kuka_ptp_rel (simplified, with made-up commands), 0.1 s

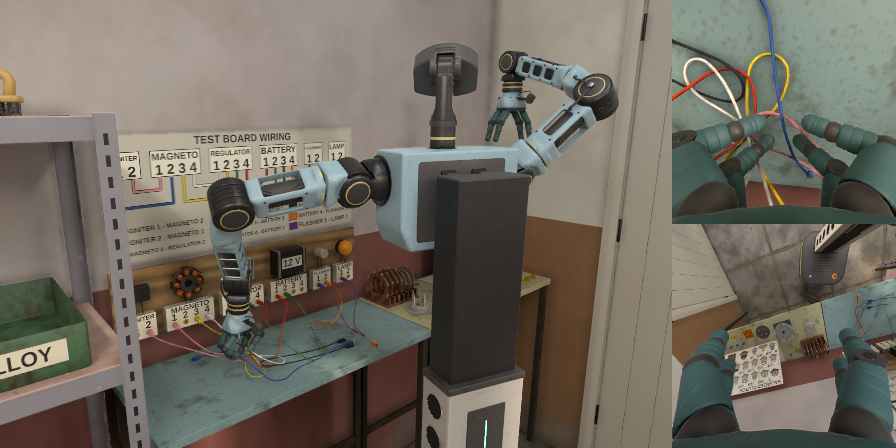R joints 33 140 -4 106 143 -108 -82, 266 -392 625, 0 0 -100, 0 100 0, 112, tips 19 -66 131, 19 66 131, -19 66 131, -19 -66 131. L joints 23 87 -75 100 69 -37 -39, 294 475 48, 6 3 -100, -46 89 -1, 29, tips 19 23 109, 19 -23 109, -19 -18 131, -19 18 131. Torso joints 853. Base. Camera -946 686 692, 90 -37 -22, -38 -93 -1

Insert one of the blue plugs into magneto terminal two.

L: PTP_REL {A1 -0.05, A2 -0.17, A3 0.00, A4 -0.16, A5 -0.07, A6 0.04, A7 0.03}
L: GRIP(29.9)
